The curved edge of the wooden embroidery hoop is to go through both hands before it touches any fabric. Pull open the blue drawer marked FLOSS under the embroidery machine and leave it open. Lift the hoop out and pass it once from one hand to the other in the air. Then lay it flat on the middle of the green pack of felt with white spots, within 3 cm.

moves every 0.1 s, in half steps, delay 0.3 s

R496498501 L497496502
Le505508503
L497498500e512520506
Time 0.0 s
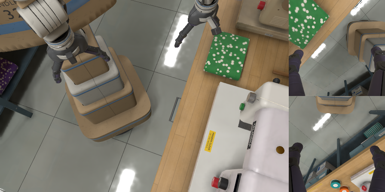C571 R449646322500600500591500542126t500426646i500574647e398566306 L535672362500600500409500458126t500575646i500426647e541565403

Rt500502500i500498500 L497498500t500498500i500503500e515526509
R497500500502504499500t500512500i500488500 L497496502497500500500t500495500i500505500e514524517
R498502497505508496500 L495496504493498503500t500495500i500505500
R496506495509516495500t500510499i500490499e492508483 L493496503488496507500t500496500i500504500
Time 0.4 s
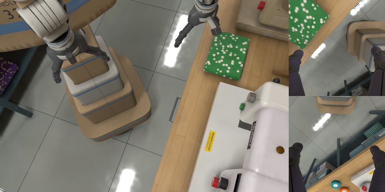C571 R449647322500600500591500542126t500426646i500573647e398566306 L535672362500600500409500458126t500574646i500427647e543568404

R497510493513522494500t500507499i500490499 L494496505483494508500t500496500i500505500
R497512490515528493500t500506500i500489500 L494498505481490508500i500504500
R498514488515530493500t500505500i500488500 L494498502479486509500t500497500i500504500
R498514488517530492500t500506500i500488500 L494500499479482509500t500497500i500504500
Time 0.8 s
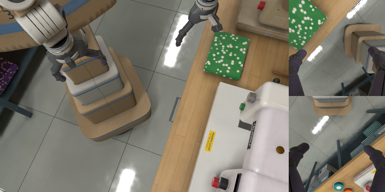C571 R449648320503600507595495531101t500441646i500558647e395569301 L535672362495599491411492456117t500567646i500434647e546574415

R497514490517530492500t500507500i500488500 L493502498481480508500t500497500i500504500e503568562
R497514487517530492500t500508500i500488500 L489504493482478509500t500497500i500504500
R498514488517530492500t500508500i500488500 L487508490486478511500t500497500i500504500
R497514487517530492500t500508500i500488500 L483512485487476513500t500497500i500504500
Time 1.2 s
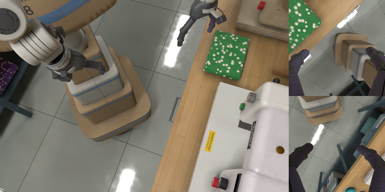C571 R450652318511598517599487507079t500448646i500543647e389576292 L534673361491596474418478447108t500563646i500439647e547588430

R497514487517530492500t500508500i500488500 L478514482489476512500t500497500i500504500
R497514490517530492500t500511500i500488500 L472516474490474513500t500497500i500504500
R498514491517530492500t500512500i500495500 L465522466494474515500t500497500i500504500
R497516490517532492500t500512500i500495500 L456526458498476514500t500497500i500504500e512638467
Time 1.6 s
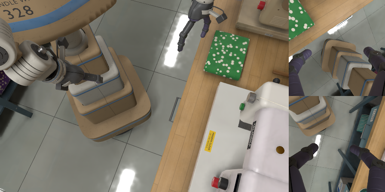C571 R450655315522594525597482483054t500459646i500529647e382584285 L530676357487592463431465437099t500559646i500444647e547592434

R498516488517532492500t500512500 L447528450502476512500t500502500i500504500e507652441
R498514488517530492500t500503499i500494498 L441526442505480506500i500505500e501628405
R497514490515530490500t500501500i500499500 L441524439507484497500i500505500e497586374
R495514491515528490500t500504499i500495499 L448518442507486487500i500505500e502526365
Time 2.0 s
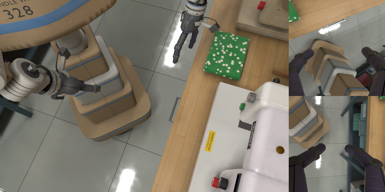C571 R451659313534589530589481458031t500474646i500522647e374593280 L521682348485590459449457426092t500557646i500448647e549616427

R495512491517526492500t500513496i500484494 L460510447505490481500i500505500e502478368
R498512491515528493500t500502501i500501501 L474506454503490475500i500505500e500446369
R499514493515530493500t500502500i500498500 L484504461498492471500i500505500e489438378
R498516491517530492500t500497502i500509503 L492500468493494469500i500505500e474438385
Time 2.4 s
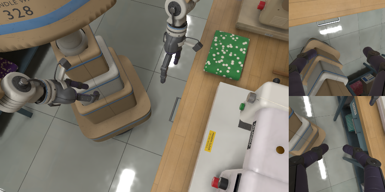C571 R451662310546583532576482438017t500481644i500514644e365601277 L511687335495592462454464419089t500559646i500454647e549625400

R498514491517530492500 L493500475490494472500i500505500e465440392
R498514491515530490500 L494498479487494474500i500505500e454444398
R498514491514528492500 L496498485487494480500i500505500e453456415
R498510494513524494500 L497498490490496487500i500505500e459466443
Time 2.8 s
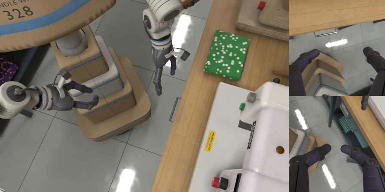C571 R451666308557576530559487420021t500480646i500518646e358610277 L509687327517589457451470418083t500559646i500460647e544611374

R498506497509516495500 L499498496493496498500i500505500e487478480
R500504500505510496500 L500498500i500505500
L500498503498498501500i500505500
Li500505500
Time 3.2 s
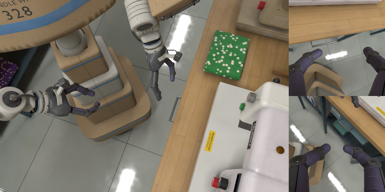C571 R451669306566571526543493410023t500480646i500520646e352616277 L509687323526583451451467419077t500559646i500466647e536603362

Li500505500
Li500506500
Li500505500
Li500505500
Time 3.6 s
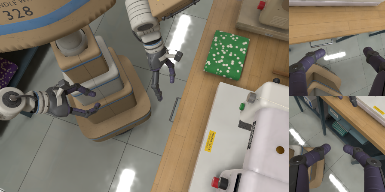C571 R452669306567570525541493409023t500480646i500520646e351617277 L510687323526583450452466419072t500559646i500471647e536603362

R498496504 L494496505i500505500
R497494505 Li500505500
L495496504i500506500
Li500506500
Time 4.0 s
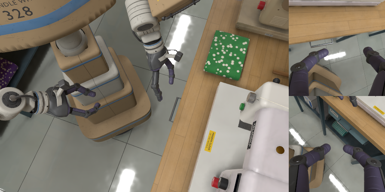C571 R452669306567570525541493409023t500480646i500520646e351617277 L509687323526583450452467419066t500559646i500478647e536603361

Li500506500
Li500506500
R498498501 Li500506500
Lt500488500i500505498
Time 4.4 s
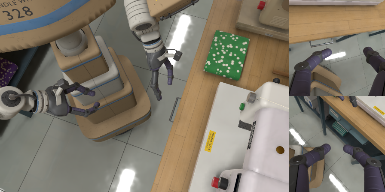C571 R451669306567570525541493409023t500480646i500520646e351617277 L509687324526583450452467419059t500559646i500484647e535603361

Lt500491500i500502500
Lt500490499i500501500
Lt500493500
Lt500494500
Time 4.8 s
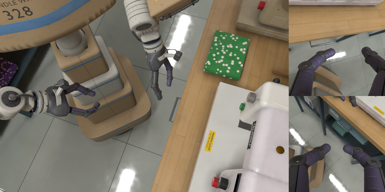C571 R452669306567570525541493409023t500480646i500520646e351617277 L509687324526583450452467419045t500551646i500490646e535603361

Lt500495500
Lt500495500
Lt500495500
Lt500495500
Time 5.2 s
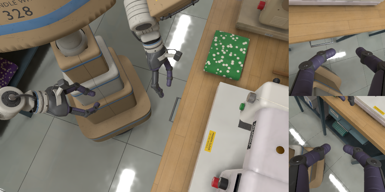C571 R452669306567570525541493409023t500480646i500520646e351617277 L509687324526583450452467419037t500543646i500490646e535603361

Lt500495500
Lt500495500
Lt500495500
Lt500495500
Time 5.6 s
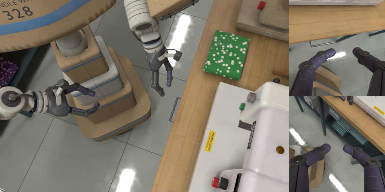C571 R452669306567570525541493409023t500480646i500520646e351617277 L509687324526583450452467419031t500537646i500490646e535603361

Lt500495500
Lt500495500
R500502503 L497502502t500495500
R500514503e502530503 L497512502t500495500e509528508
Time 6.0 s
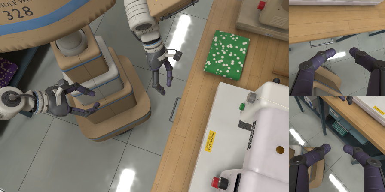C571 R452669306567570525541493409023t500480646i500520646e351617277 L509687324526583450452467419024t500531646i500490646e535603361

R498526501e501554504 L498524504t500495500e509542511
R498536501e502564506 L498536504t500495500e507548505
R498540501e502564506 L497540502500500500500t500495500e504544505
R498538501e501556504 L497538502t500495500e502540503
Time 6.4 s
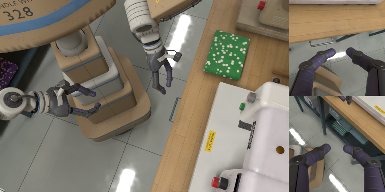C571 R452672306567570525541493409023t500480646i500520646e351623278 L509691324526583451452467419018t500524646i500490646e536608362

R498530501e501546502 L498530501t500495500e503532500
R497532502e503548500 L497532502t500495500e502534499
R500538503e502554503 L497538502t500495500e502540499
R500538503e504550502 L497536502t500495500e503538500
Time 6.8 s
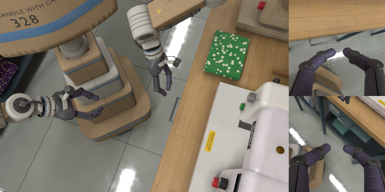C571 R452681306567570525541493409023t500480646i500520646e352636279 L509700324526583451452467419012t500518646i500490646e536617362

R498534501e503546500 L497534502t500496498i500505498e503536500
R498532501e503544500 L497532502t500489495i500517492e502534499
R498532504e503546500 L497532502t500483492i500525486e502534499
R498536504e504548502 L497534502t500486494i500520489e502536499
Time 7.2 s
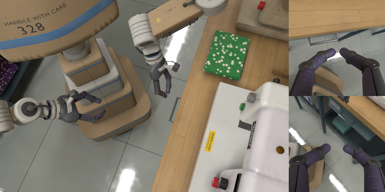C571 R452690306567570525541493409023t500480646i500520646e352647280 L509708324526583451452467419004t500512646i500491646e536625361

R498532501e503544500 L497530502t500504502i500495503e502532499
R498532501e503544500 L498530501t500503502i500493503e502532499
R498534501e503548500 L497534502i500493502e502536499
R498534501e503546500 L497534502e500536497
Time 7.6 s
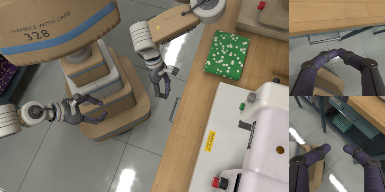C571 R452698306567570525541493409023t500480646i500520646e353657280 L509716324526583451452467419000t500509645i500496644e536633360

R498532501e504544499 L497532502e500532497
R500534503e506548501 L497534502e500534497
R500534503e504548502 L498532501t500499500i500501500e500534497
R498530501e504546502 L498530501e500532497
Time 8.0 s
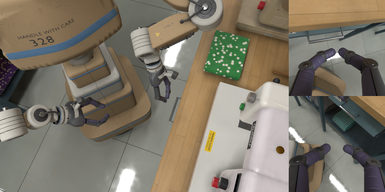C571 R452706306567570525541493409023t500480646i500520646e353667280 L509724324526583451452467419005t500511646i500490646e536641359

R498524501e506542501 L498526504e499526496
R498514501e509534498 L497514502e499514496
Re507520499
L497496502
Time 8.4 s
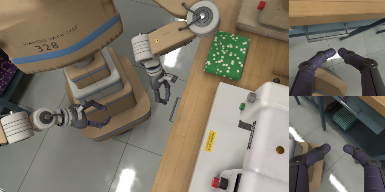C571 R452713306567570525541493409023t500480646i500520646e354677281 L509731324526583451452467419003t500510646i500490646e535647358

hold
hold
hold
L511506491502498499500e514498514
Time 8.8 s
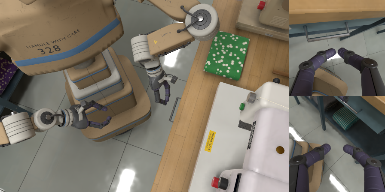C571 R452714306567570525541493409023t500480646i500520646e355679280 L509732324526583450452467419003t500510646i500490646e535647357

L525512480504498499500e521496529
L534516473506496498500e524504530
L536520468506496498500e521512527
L530522476504498499500
L521528488
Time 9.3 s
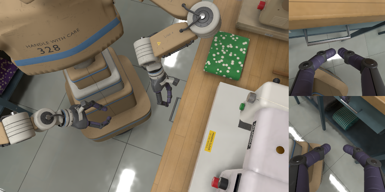C571 R451714306567570525541493409023t500480646i500520646e355680280 L513735321527584453453469417003t500510646i500490646e538647361

L515526493
L509526498
L495518504501500502500
L481508508504498505500
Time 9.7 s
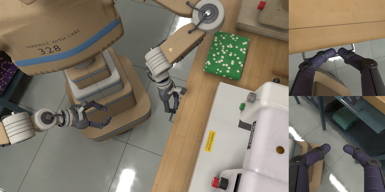C571 R452714306567570525541493409023t500480646i500520646e355679280 L519740316529585456454472416003t500510646i500490646e541651365

L463504514505498506500
L448504521507500509500
L443502522509498511500
L442502521509498511500
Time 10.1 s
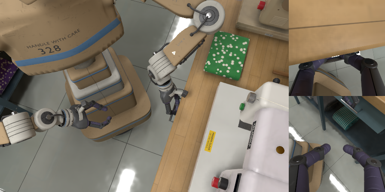C571 R452714306567570525541493409023t500480646i500520646e355679280 L519744316528586458455473415003t500510646i500490646e540653364

L438502522509498511500
L430504525511498514500
L423504528515498516500
L411502533518500519500i500500501e462490462
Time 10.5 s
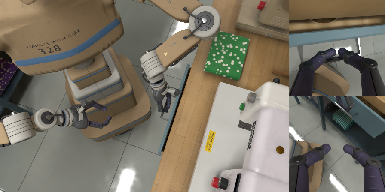C571 R452714306567570525541493409023t500480646i500520646e355679280 L508744320522590463458474413003t500510646i500491646e536653358

L407502534517500522500e460480463
L408502532516498520500t500501501
L407504534519498521500
L408504535519500521500
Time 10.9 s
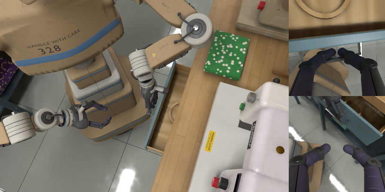C571 R452714306567570525541493409023t500480646i500520646e355679280 L492745326511596473461479410003t500510646i500490647e528651351

L409502534517500522500i500501499
L407502534516498520500t500501500
L414502530515498516500
L427500527511500514500
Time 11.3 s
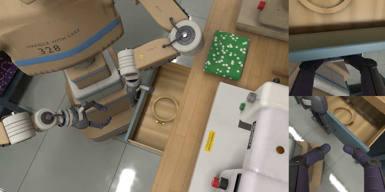C571 R452714306567570525541493409023t500480646i500520646e355679281 L473746333497599485464485408004t500510646i500490647e522653346

L443498522507500509500
L458498518505500506500
L466498515
L470498511
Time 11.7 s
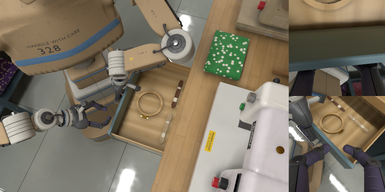C571 R452714306567570525541493409023t500480646i500520646e355679281 L457746339486599495466490406004t500510646i500490647e515657342

L479498509
L488496507
L491488505
L495476504
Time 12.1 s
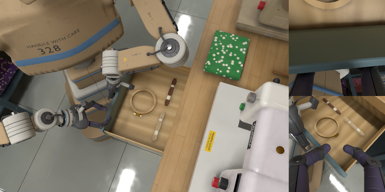C571 R452714306567570525541493409023t500480646i500520646e355679281 L452746340485599496466491406003t500510646i500490647e512658340

L497464502
L500458503
L499448506
L502440506t500499500
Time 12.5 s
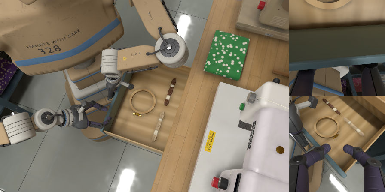C571 R452714306567570525541493409023t500480646i500520646e355679281 L453744340484599496466491406005t500511647i500490647e513655340

L501450504e501452502
L501464504
L501480504
hold
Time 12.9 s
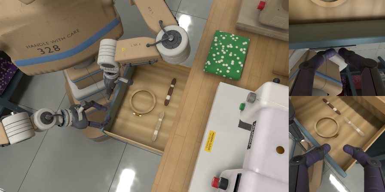C571 R451714306567570525541493409023t500480646i500520646e355679281 L453733341484599496466491406004t500511646i500490647e513645340

hold
hold
hold
hold
L500498500
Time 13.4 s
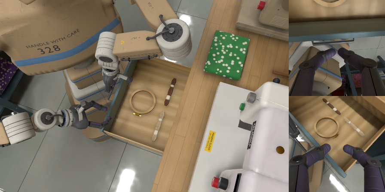C571 R451714306567570525541493409023t500480646i500520646e355679281 L453729341484599496466491406003t500510646i500490647e513643341

hold
L501498502
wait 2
R507504505 L502482499t500506500i500494500
R513512507 L503462495t500512500i500488500
R523520510503502500500 L510446490500494503500
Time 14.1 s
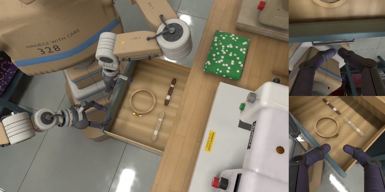C571 R451714306567570525541493409023t500480646i500520646e355679281 L453729341484599496466491406003t500510646i500490647e514643341

R532526511 L514438489499488506500
R537532511 L517444489497480510500
R538536513500502500500 L515458490497474512500
R540536514501504502500 L514462492497470515500i500499500
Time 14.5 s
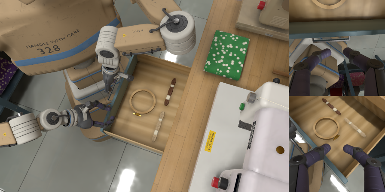C571 R456718307567570526541495409023t500480646i500520646e359682282 L455719339482598495471490405026t500522646i500480647e518635344

R541536516 L515462490497468515500
R540536514500504500500 L517462489498468517500
R538536513502504499500 L518462488498470517500
R537536514 L521462488499470518500
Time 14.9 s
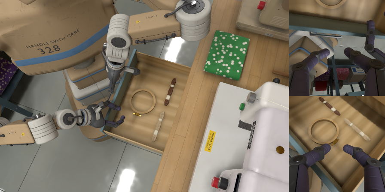C571 R465727310566570526540496408023t500480646i500520646e366687286 L459710336473596488494486401027t500522646i500478647e528632353

R534536514500502500500 L521462488501470520500
R530532512 L522462485502470519500
R524528511500502500500 L523460484502472519500
R520526509 L525462483502472519500
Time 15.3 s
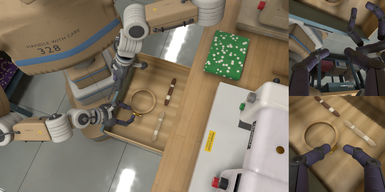C571 R474736313567570525538497408023t500480646i500520646e373691291 L463702333464591480519486403028t500522646i500478647e538632364

R519524511 L526462484503472520500
R519526511 L526464484503474520500
R519526511 L523466484502476519500
R515518509 L516474488503482513500
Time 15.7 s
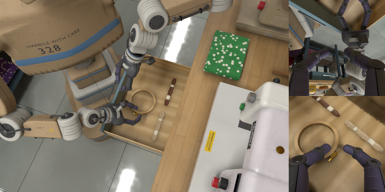C571 R479742315567570525537497407023t500480646i500520646e378693294 L469694329456586473541493409028t500522646i500478647e545634376

R508512507 L509484493502490509500
R502506503 L503490498501496504500
hold
hold
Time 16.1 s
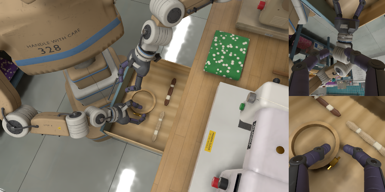C571 R483747317567570525537497407023t500480646i500520646e381694297 L473689326451581469554500416028t500522646i500478647e549635383

hold
hold
hold
R497496500 L494498499
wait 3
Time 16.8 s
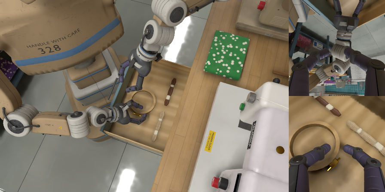C571 R483748317567570525537497407023t500480646i500520646e381694298 L473688326450581468554500416028t500522646i500478647e549635383

R501506502i500499500
R507514505t500504499i500494498
R508516507t500500501i500499500
R508514507t500505499i500494498
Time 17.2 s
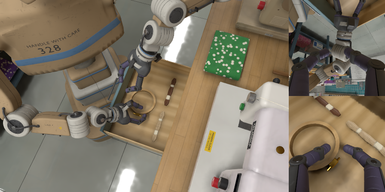C571 R484748316567570525537497407023t500480646i500520646e382695298 L473688326450581469554500416028t500522646i500478647e549635383

R509512505t500499500i500501501
R508510504t500499500
R502504503
hold
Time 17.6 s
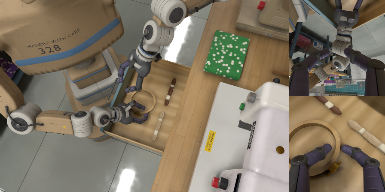C571 R486752318567570525537497407016t500483645i500515645e384695300 L473688326450581468554500416028t500522646i500478647e549635383

hold
Rt500504500i500496500
hold
Rt500505500i500495500
Rt500504500i500495500
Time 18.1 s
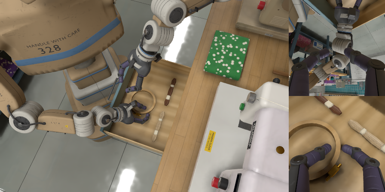C571 R487753318567570525537497407018t500482646i500517646e385695301 L473688326450581468554500416028t500522646i500478647e549635383

Rt500504500i500495500
Rt500505500i500495500
Rt500502500i500499500
Rt500508496i500488494
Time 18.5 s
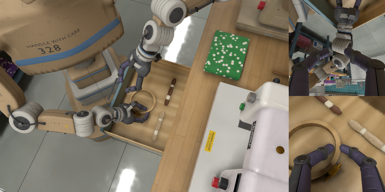C571 R487753318567570525537497407007t500488646i500511647e385695301 L473688326450581469554500416028t500522646i500478647e549635383

Rt500515492i500476487
R498498501t500513493i500480489
Rt500508496i500485493
hold
